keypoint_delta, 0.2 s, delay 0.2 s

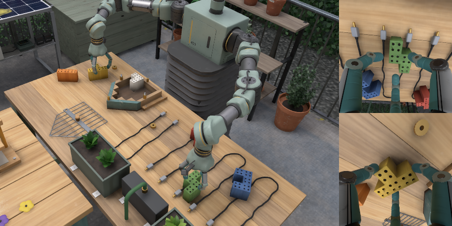R -299 994 1444, 0 100 -1, 74 0 -67, 77, tips 0 -47 146, 40 23 147, -40 23 147. L 175 948 711, 0 100 0, -98 0 19, 59, tips 0 38 147, 32 -18 147, -32 -18 147. Base. Camera 1053, 5 67 74, 100 -8 0

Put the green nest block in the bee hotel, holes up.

R501479500513499484488499515t500511499i488493498m511493498 L500499500495501502504501500t500500500i500500500m500500500 B500500500
